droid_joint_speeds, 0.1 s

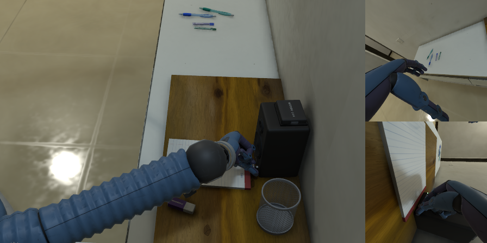R joints 9 31 19 88 63 -48 -96, 708 -682 44, 58 -39 -71, 60 80 6, 1, tips 17 32 144, 15 60 142, 7 36 75, -9 36 58. L joints 49 7 -38 95 7 -93 38, 812 -20 238, 0 0 -100, -100 0 0, 116, tips 15 27 139, 23 -111 142, 6 -111 142, -11 -112 137. Torso joints 224. Camera 92 -1096 871, 50 54 -68, 74 -67 1

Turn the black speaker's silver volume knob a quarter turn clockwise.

[0.00, -0.12, 0.19, -0.13, 0.62, 0.03, -0.39, 1.00, 0.000, 0.000, 0.000, 0.000, 0.000, 0.000, 0.000, 0.000, 0.000, 0.000, 0.000, 0.000, 0.00, 0.00, 0.00, 0.00, 0.00, 0.00, 0.00, 0.00, 0.000, 0.000, 0.000, 0.000, 0.000, 0.000, 0.000, 0.000, 0.000, 0.000, 0.000, 0.000, 0.000]
